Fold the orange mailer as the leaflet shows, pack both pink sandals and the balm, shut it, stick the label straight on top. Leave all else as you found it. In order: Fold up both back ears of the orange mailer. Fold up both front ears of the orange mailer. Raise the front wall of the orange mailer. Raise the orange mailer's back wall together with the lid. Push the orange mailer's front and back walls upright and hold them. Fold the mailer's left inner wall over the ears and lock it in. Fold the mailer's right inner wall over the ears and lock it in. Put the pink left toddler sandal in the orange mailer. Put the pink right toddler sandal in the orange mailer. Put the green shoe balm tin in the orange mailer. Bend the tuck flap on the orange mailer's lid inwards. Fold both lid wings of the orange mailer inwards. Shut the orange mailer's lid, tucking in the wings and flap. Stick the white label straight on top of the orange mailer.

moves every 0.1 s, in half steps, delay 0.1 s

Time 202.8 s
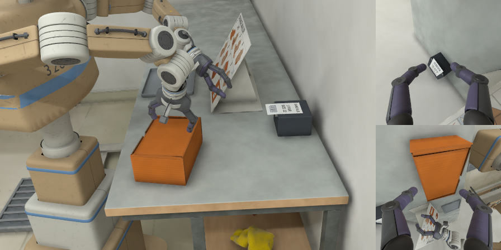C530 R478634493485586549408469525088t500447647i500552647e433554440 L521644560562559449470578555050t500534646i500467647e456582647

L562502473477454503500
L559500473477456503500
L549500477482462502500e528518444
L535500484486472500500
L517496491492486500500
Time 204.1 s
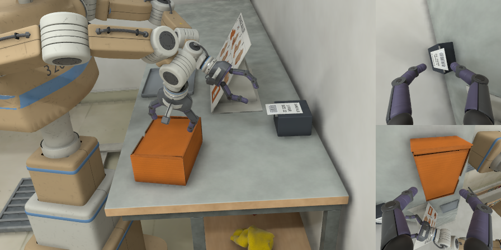C530 R478634493484586549408469524088t500447647i500552647e434554442 L539645553578553466451585520050t500534646i500467647e465590630

hold
Ri500499500 L499496499t500498500i500501500
Rt500503499i500495500 L501504499498498493500t500495500i500505500
L504514498495498487500t500495500
Rt500504500i500495500 L508528500491498480500t500494500i500505500
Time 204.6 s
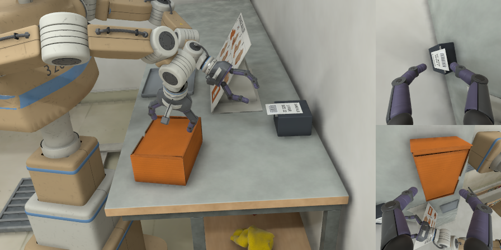C530 R478634493484586549408469524086t500448646i500551646e434554441 L539645553579551467453586520047t500532646i500468647e465591630

Rt500503500i500495500 L513532498491498475500t500494500i500505500
Ri500495500 L511534500491496472500t500494500i500505500
Rt500497500i500495500 L511536500489496471500t500494500i500505500
Ri500495500 L513536498489496471500t500494500i500505500
Ri500495500 L516534498489498471500t500494500i500505500
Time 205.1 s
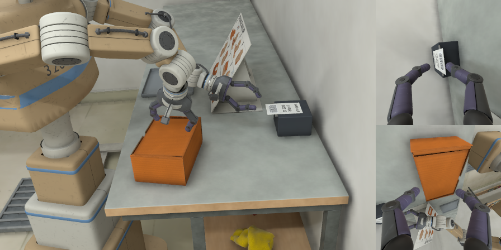C530 R478634493484586549408469524075t500452646i500544646e434554441 L543654553589531465471595511030t500523646i500476647e463603624

Ri500495500 L525526494489498471500t500494500i500505500
Ri500495500 L532520492489498473500t500494500i500505500
Ri500495500 L527508492494500483500t500494500i500505500
Ri500495500 L517498494t500494500i500505500
Ri500495500 L511494497t500494500i500505500
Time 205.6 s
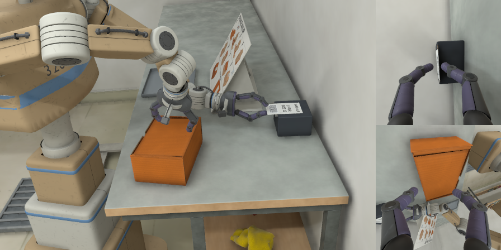C530 R478634493484586549408469524071t500449646i500537646e434554441 L551660552593507465493600502014t500513646i500483647e458618607

Ri500495500 L507496498t500494500i500505500
Ri500495500 L504496498t500495500i500505500
Ri500495500 L503496497i500505500
Ri500495500 L501496499i500505500
Ri500495500 Lt500499499i500502499
